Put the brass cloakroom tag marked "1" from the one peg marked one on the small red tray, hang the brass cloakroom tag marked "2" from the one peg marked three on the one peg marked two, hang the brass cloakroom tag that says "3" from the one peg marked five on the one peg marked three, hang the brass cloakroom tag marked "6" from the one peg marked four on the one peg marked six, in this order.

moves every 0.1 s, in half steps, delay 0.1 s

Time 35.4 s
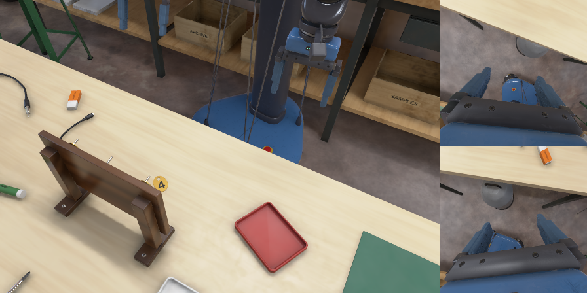C549 R458620453488591461402495519094e489590548 L548620390491599486407497537094e571589472

hold
R500500500498500500500 L498500500498504500500
R500498500496498503500 L494498499498510500500
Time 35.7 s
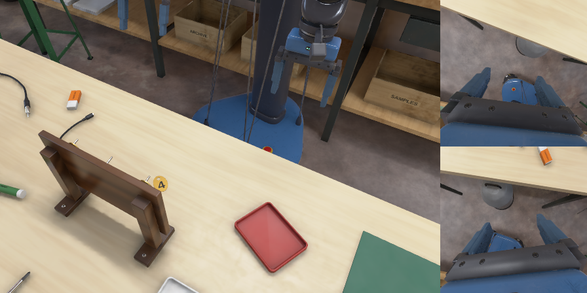C549 R458620453488591460402495519094e489590549 L548620390491599485408497539094e571589472

R500496500495496505500 L486496500494522499500
R500496498489494508500 L475496498489536498500
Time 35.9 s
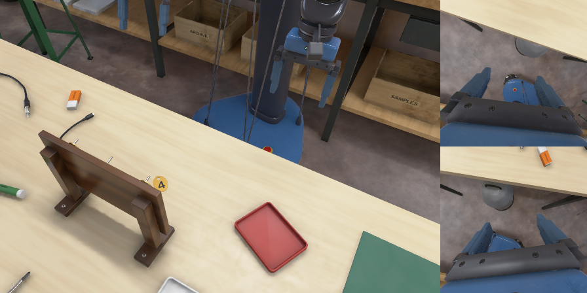C549 R458619453487590458402494518094e489590550 L547620390490598484411498546094e570589473

R498496498485492510500 L467494497485552494500
R498496498482490511500 L457492497479564493500
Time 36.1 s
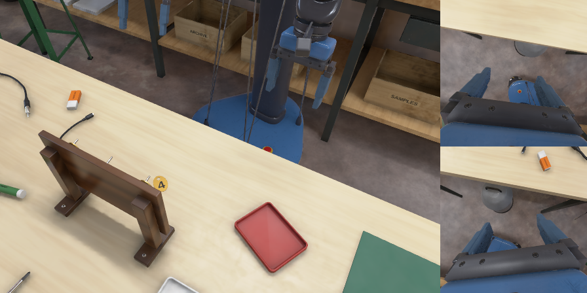C549 R457619452485587453402491515094e490590553 L543619390489598481421503562094e570589473

R498494498482488513500 L453492495476572492500
R498494498482488515500 L451490496474576490500
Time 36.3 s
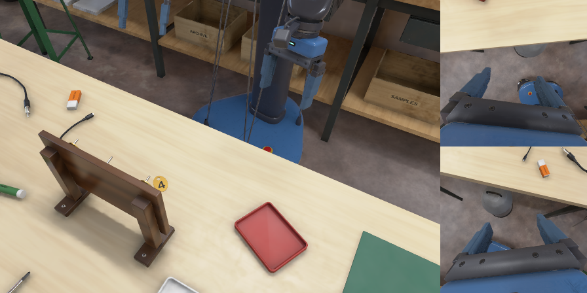C549 R457618452483583447402487512094e491591557 L538619389486596476441512580094e570589475

R498494498482490515500 L449490496472576488500
R500496498484492513500 L449492496471576484500
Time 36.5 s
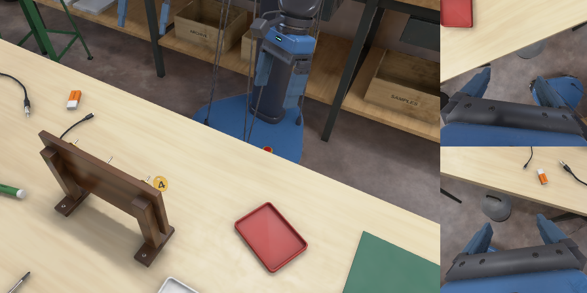C549 R457618452481579442402483509094e492591559 L534618389483594471460520590094e570590476

R500496498487494510500 L449490496469574483500
R500496498489496508500 L449490496469572481500
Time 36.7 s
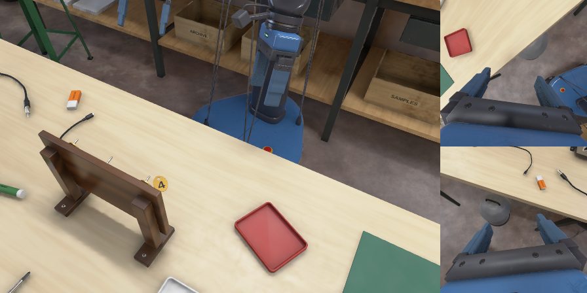C549 R457618452479574436403478507094e494590563 L527617388479591465496535593094e570590478

R500496500493496505500 L449490496468572477500
R500498500494498503500 L449490496466572475500
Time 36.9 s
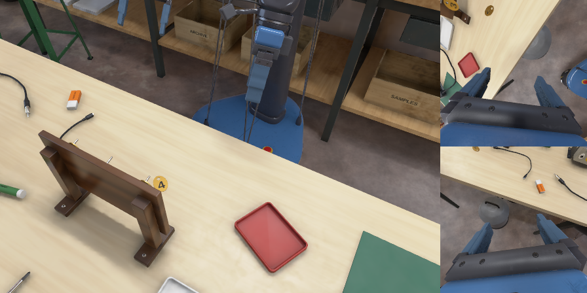C549 R457617452478572434403476507094e494590565 L521615388477588460524546586094e569590479

L449490496466570475500
L449490496465568473500
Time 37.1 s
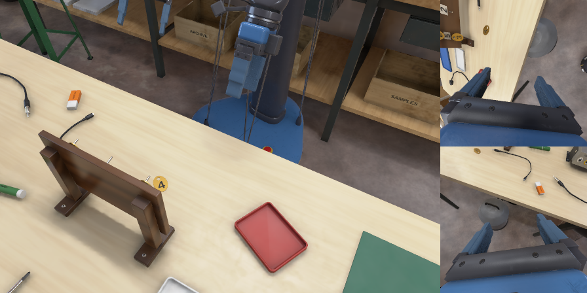C549 R457617451478571433403476507094e494590565 L517615388475586456544551574094e569590479

R500500500 L451490496463568469500
L451490496460566468500
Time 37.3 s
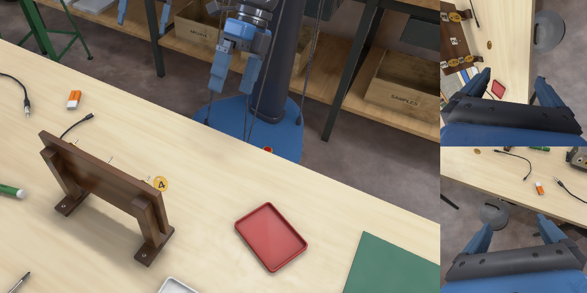C549 R457617451478571433403476507094e494590566 L510613387471582450572553545094e569590480

L449490496460564466500
L449490496460562464500
